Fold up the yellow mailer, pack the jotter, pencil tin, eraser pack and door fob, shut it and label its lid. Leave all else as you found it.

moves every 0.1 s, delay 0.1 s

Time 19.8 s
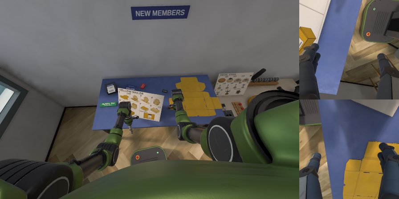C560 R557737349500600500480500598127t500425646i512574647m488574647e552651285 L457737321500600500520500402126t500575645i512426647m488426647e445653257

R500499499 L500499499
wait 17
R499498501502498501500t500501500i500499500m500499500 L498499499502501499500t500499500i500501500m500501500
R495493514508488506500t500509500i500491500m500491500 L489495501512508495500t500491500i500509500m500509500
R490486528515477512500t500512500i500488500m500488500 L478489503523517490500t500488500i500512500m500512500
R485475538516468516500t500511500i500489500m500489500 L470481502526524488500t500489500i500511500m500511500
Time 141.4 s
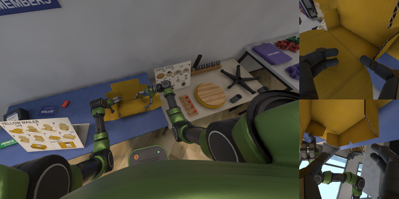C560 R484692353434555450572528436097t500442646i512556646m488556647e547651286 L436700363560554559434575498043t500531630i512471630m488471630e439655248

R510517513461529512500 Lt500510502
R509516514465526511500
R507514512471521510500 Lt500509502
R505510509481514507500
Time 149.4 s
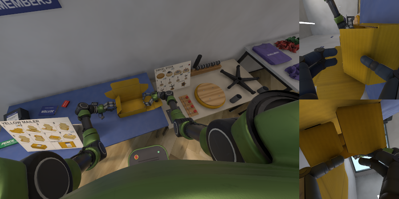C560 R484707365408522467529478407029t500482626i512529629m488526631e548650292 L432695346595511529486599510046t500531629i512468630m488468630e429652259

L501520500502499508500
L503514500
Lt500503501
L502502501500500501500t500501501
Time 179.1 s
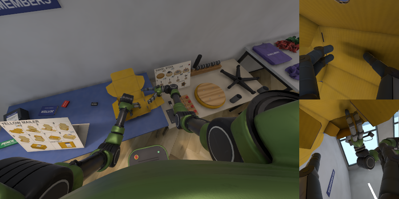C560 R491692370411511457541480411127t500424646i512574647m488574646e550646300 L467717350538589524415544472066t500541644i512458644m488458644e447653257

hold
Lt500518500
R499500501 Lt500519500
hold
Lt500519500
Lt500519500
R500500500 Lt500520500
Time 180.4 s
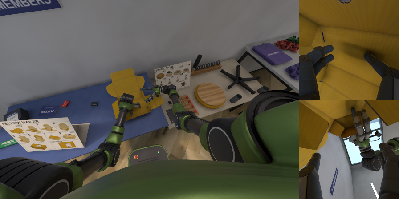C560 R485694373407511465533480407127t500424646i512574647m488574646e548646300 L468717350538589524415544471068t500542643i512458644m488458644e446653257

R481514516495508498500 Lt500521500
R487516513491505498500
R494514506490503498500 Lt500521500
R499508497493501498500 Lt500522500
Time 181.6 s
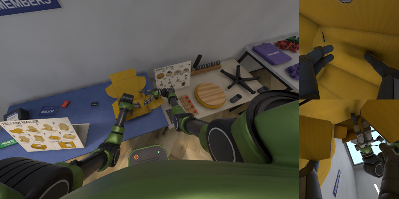C560 R485699368407511464533477408127t500424645i512574647m488574646e548647298 L468717351538589524415544471068t500543643i512458644m488458644e446653257

R509500483499495500500
R510501483497495499500 Lt500523500
R510502484496495499500t500501501
R508505486498496499500
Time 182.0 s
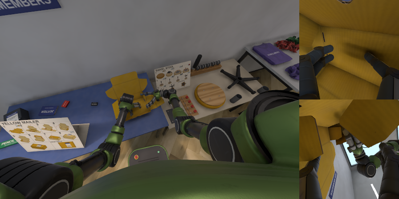C560 R490699362410511457539475411127t500424645i512574647m488574646e549649294 L468716351538589524415544472068t500543643i512458644m488458644e446653258

R505510490503498499500 Lt500523499
R503513494507499500500
R501512497508500501500t500501500
R500510499507500502500
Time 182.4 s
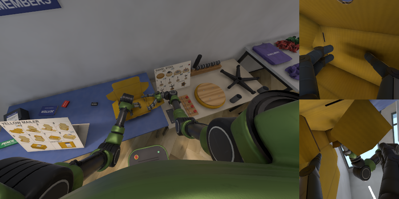C560 R491703359411513456541481411127t500427647i512574647m488574646e550649293 L468716351538589525415544472069t500543644i512458644m488458644e446653258

R499509500506500502500t500498499
R499508502505499501500t500499499i500499500m500498501
R498507503t500501500i500496501m500495502
R498506504t500505501i500493502m500492502
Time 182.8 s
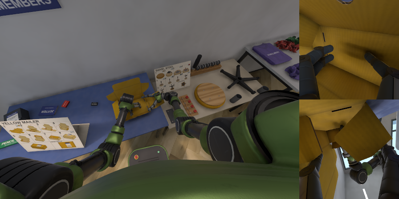C560 R492704359411515457542489410126t500430647i512573647m488573647e550649294 L468716351538589525415544472069t500543644i512458644m488458644e446653258

R498505503498500498500t500507502i500491503m500491503
R498505503497500498500t500503501i500495502m500495502
R497504503497500498500t500503501i500494502m500495502
R497504504
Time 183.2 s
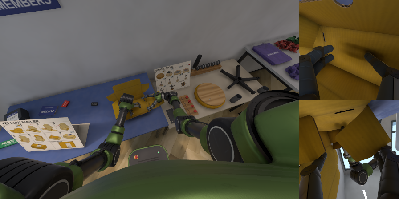C560 R492705360411516457542489410110t500439650i512568649m488565650e550648295 L468716351538589525415544472069t500543643i512458644m488458644e446653258

R497505504497500498500i500495501m500497500
R497505504i500495501
R497506503497499498500t500498499
R497506504t500498499m500499500
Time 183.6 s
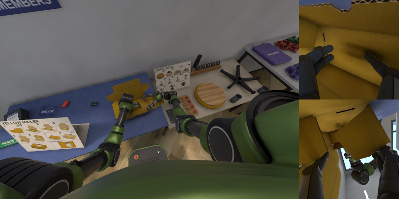C560 R491705361411517457542487410103t500444651i512565649m488562650e550648297 L468716351538589525415544472069t500543643i512458644m488458644e446653258

R497506504497500498500i500496501
R497507504t500496498 Lt500522498
R497507503496500499500i500496500
R497508504496499499500t500495498m500498499
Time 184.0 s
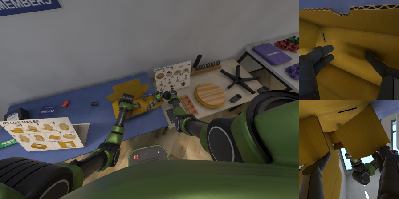C560 R491705362412517456542486410097t500449651i512564649m488561650e549647298 L468716351538589525415544472069t500544643i512458644m488458644e446653258

Rt500494498i500496500
R497509504497499498500t500494498i500496500m500497499
R497509504t500494498i500495500m500497499
R497509505496500498500t500494498i500494500m500497500
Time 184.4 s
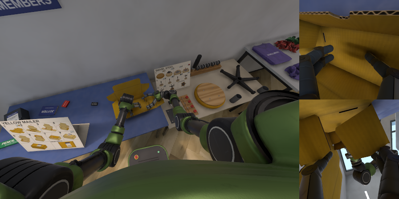C560 R491705363412518456542486411090t500453650i512562649m488558649e549647299 L468717352538589525415544472069t500544643i512458644m488458644e446653259

R497510504496500498500t500494498i500493500m500497500 Lt500521499
R497510504496499498500t500495498i500492500m500496500
R496511504t500495498i500492500m500495499
Rt500496498i500491500m500493499
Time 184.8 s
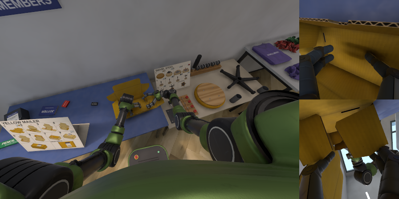C560 R490705364413519455542485411077t500460649i512556648m488553649e549646301 L468716352538589525415545473069t500544643i512458644m488458644e446653259

R494512502t500499497i500486499m500489498
R493512501t500499497i500486499m500490498
R492513500497499499500t500499498i500486499m500491499 Lt500521500
R493513499t500499499i500487499m500492499
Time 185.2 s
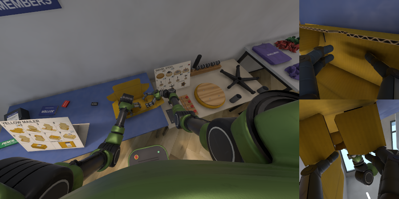C560 R489705365413519455542484411059t500469645i512547647m488542647e549646302 L468717352538589525415544473069t500544643i512458644m488458644e446653259

Ri500489500m500493499 Lt500520500
Rt500496500i500491499m500494498
R495513497
hold
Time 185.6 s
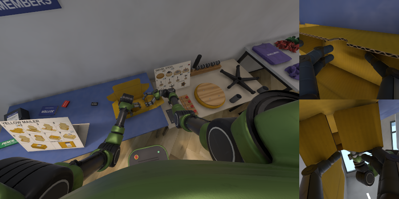C560 R489705365413520455542484411046t500474643i512538645m488534645e548645303 L468716352538589525415544472069t500544643i512458644m488458644e446653259

Rt500494500i500496499m500500499
hold
Lt500520499
hold
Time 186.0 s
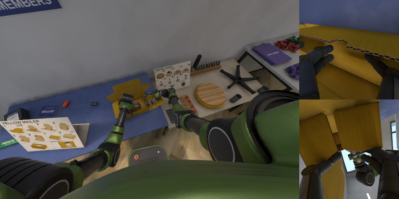C560 R489705365413520455542484411043t500475642i512536644m488534644e548645303 L468716352538589525415544472069t500544643i512458644m488458644e446653259

Rt500493500i500497499m500499499 L499512496
L500498499500499498500
L500481503501498500500t500521501i500498502m500498502
L500466506502498501500
Rt500492500i500497499m500500499 L501455508503499500500t500500502i500497502m500497502
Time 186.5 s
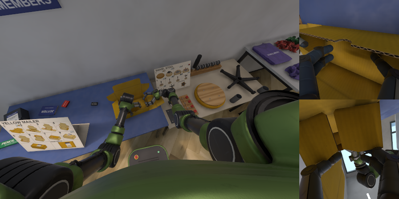C560 R489705365413520455542484411041t500476641i512536644m488532643e548645302 L468710352537589527415544472090t500563644i512456646m488456646e447653258

L503453506503500499500t500487502
L502454504503500498500t500497501i500498500m500498500
Rt500493500i500497498m500500498 L495457500504501496500t500497501i500502500m500502500
L487459496506501495500t500497499i500496500m500495500
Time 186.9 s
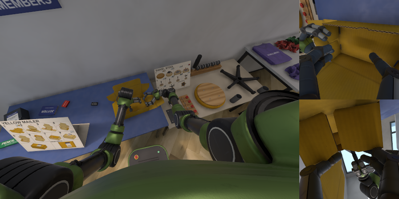C560 R489705365413520455543484411041t500476639i512535642m488532642e548645302 L469693353538587531415546474086t500557646i512454647m488454647e446653258

L480462492507501494500t500497499
Rt500492500i500496499m500499499 L475465489507502493500t500498499i500494500m500493500
L467477486506502492500i500496500m500496500
L460489484505502491500t500502500i500495500m500496500
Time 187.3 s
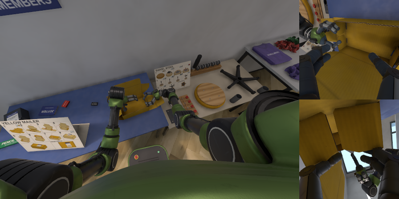C560 R489705365413521455542484411039t500477637i512535641m488531640e548645302 L461680349546581537419555480088t500554645i512449647m488449647e444654252

Rt500493500i500497498m500499498 L456497483504502491500
L455500483504502490500t500503500i500496500m500496500
L456502483504502491500i500497500
Rt500495495i500494493m500498494 L457506484503502491500t500504500i500495500m500495500
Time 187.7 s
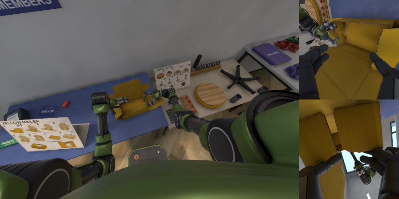C560 R489705365413521455542484411038t500477636i512534639m488530638e549645302 L445679342556572540426566485094t500556645i512445647m488445647e442655243

Rt500493496i500496494m500500495 L460512484503502491500t500504500
Rt500491498i500498496m500502497 L462519486503502491500t500505500i500496500m500496500
Rt500489501i500500499m500504499 L466525487504502491500t500504500i500497500m500497500
Rm500503500 L470529489503502492500t500505500i500495500m500495500
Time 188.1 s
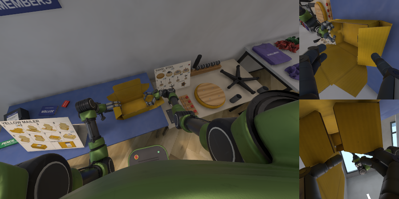C560 R489705365413521455542484411038t500477630i512533634m488530634e549646302 L433683337564565541433573490103t500561645i512441647m488441647e441656240

Rt500490502m500503500 L479536493502501493500
Rt500490503i500500501 L488541497501501495500t500502500
L500537502
R497512497496499501500 L508528505
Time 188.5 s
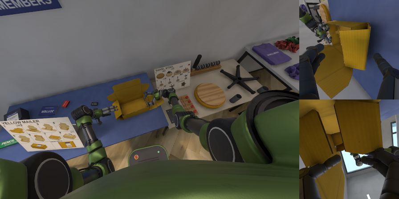C560 R489705365413521456542485410042t500475630i512534634m488533634e549646301 L427697334571557541439579494111t500565645i512437647m488437647e442656239

L513521507
L513517507
Rt500491503i500500499 L508512505
hold
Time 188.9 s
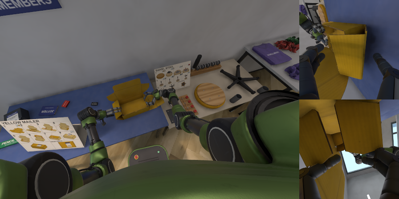C560 R489705365413522456541485410043t500474631i512534634m488533634e549646301 L431703336570558541439579494111t500565645i512437647m488437647e442656238

Rt500491502 L500503502
hold
Ri500499501
hold
hold
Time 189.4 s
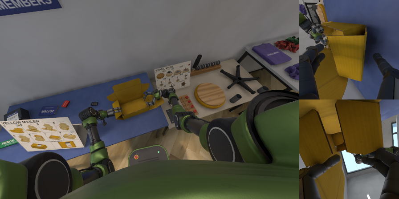C560 R489705365413522456541485410044t500473631i512535634m488533634e549646301 L431703336570558542439579493111t500565645i512437647m488437647e442656238

L499502503
L499502505
L499503505
L499502504
hold
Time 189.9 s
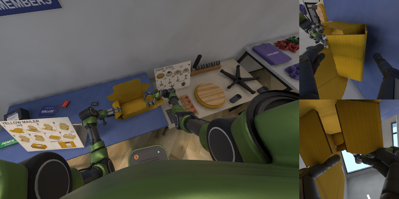C560 R489705365413522456541485410044t500473631i512535634m488533634e549646301 L431704337570558541439579493111t500565645i512437647m488437647e442656239

hold
L501500503t500497500i500501499m500502499
L504499505500499501500t500496501i500502500m500502500
L506499506499499502500t500486502i500509502m500509502
L507499506t500495500i500505500m500505500
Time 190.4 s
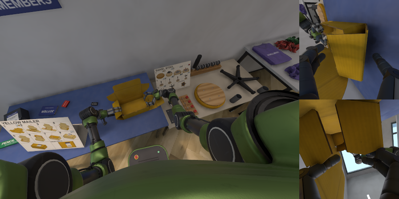C560 R489705365413522456541485410044t500473631i512535634m488533634e549646301 L432703337570558542439579493108t500563646i512438647m488438647e442656239

L506499506499500502500t500497499
L506500506t500499499i500502499m500502499
L506500505i500503499m500503499
L505501505499500501500t500496500i500502500m500503500
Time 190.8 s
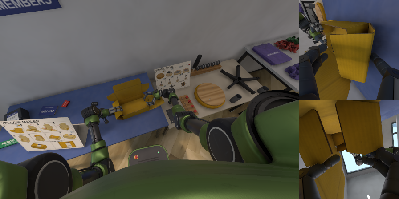C560 R489705365413522456541485410045t500473631i512535634m488533634e549646301 L434702339568560542437577492095t500556646i512444647m488444647e442656239

L505501505t500487501i500508501m500509501
L505501505t500484500i500511501m500511501
L505501505t500478499i500516501m500516501
L505501505500500500500m500512500
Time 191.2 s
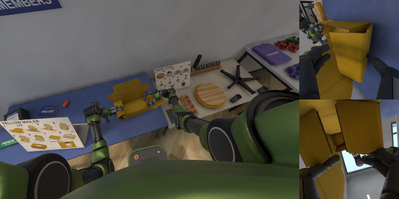C560 R489705365413522456541485410045t500473631i512535634m488533634e549646301 L436702340568561541436576492073t500544646i512453647m488454647e442656239

L505502505t500506500i500500499m500499499
L506503505t500510500i500497499m500496499
L506504505t500505500i500499499m500498499
L506505505t500497499i500503499m500503499
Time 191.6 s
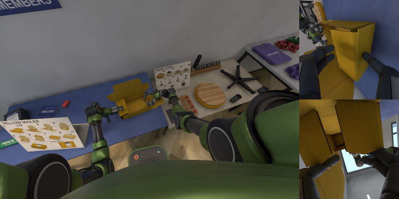C560 R489705365413522456541485410045t500472631i512535634m488533634e549646301 L439703341567561541436576492069t500543646i512458647m488458647e442656239

L506505505m500503500
L506506506500500499500m500502500
L507506506t500497500
L507506506t500498500
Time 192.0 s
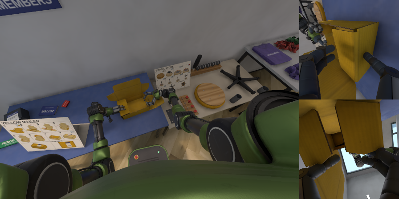C560 R489705365413522456541485410045t500472631i512535634m488533634e549646301 L440704342567561542436576492063t500540645i512460646m488461646e442656240

L505505505m500501499
hold
Lt500499500
hold
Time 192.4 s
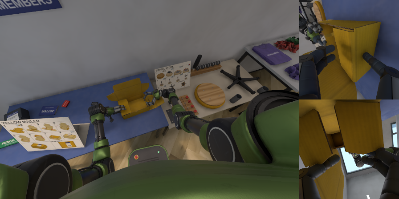C560 R489705365413522456542485410046t500472631i512535634m488533634e549646302 L441705343567561542436576492061t500539644i512461646m488462646e442656240

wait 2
L503506504500500500500
L504509504499500502500
L504512505498499503500
L505512505498499504500
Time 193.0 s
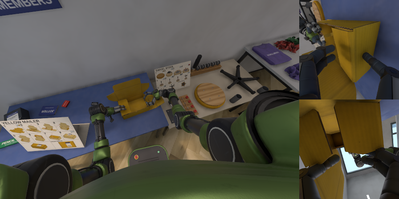C560 R489705365413522456542485410046t500472631i512535634m488533634e549646302 L442706343565563542434574491061t500539644i512461646m488462646e442656240

L504513505498499504500
L505513504498499504500
L505513504497499505500
L504512504496498507500
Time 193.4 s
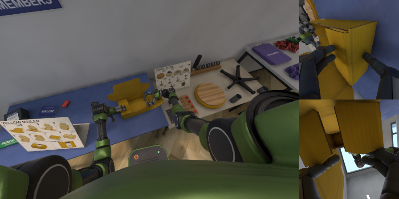C560 R489705365413522456542485410046t500472631i512535634m488533634e549646302 L442709344560568541429570488061t500539644i512461646m488462646e442656240

L504510505494497512500
L503508505493496516500
L503507504492496519500
L501506503492496520500t500498500i500501499
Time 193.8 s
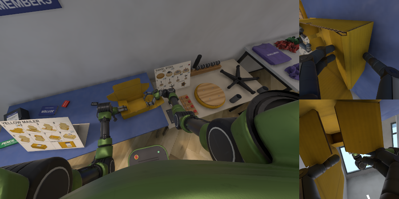C560 R489705365413522456542485410046t500472631i512535634m488533634e549646301 L442712344547580538420556480061t500539644i512461646m488462646e442655242

L500506503491496520500
L499505503491495520500
L499505503491495520500
L499504503492495520500
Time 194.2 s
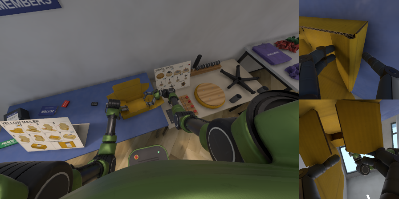C560 R489705365413522456542485410046t500472631i512535634m488533634e549646301 L442714344526591532411536472059t500538644i512461645m488462646e443655246

L499506503492495520500
L499507503492496519500
L499511502494497513500
L498515501498499506500
